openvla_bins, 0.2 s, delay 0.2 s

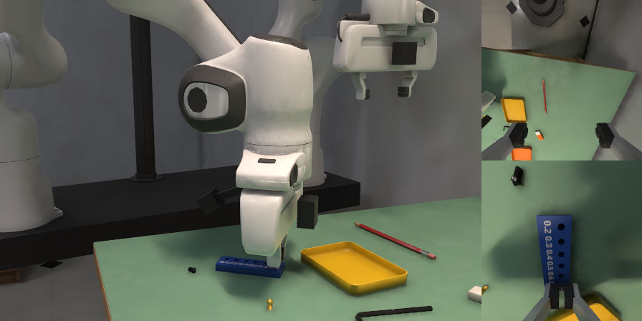R 48 126 707, 0 98 21, 29 -20 94, 6. L 246 -119 899, 0 98 21, 88 -10 47, 80. Camera 294, 0 -98 -21

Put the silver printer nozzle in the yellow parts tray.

128 122 127 128 128 128 0 128 128 128 128 128 128 255
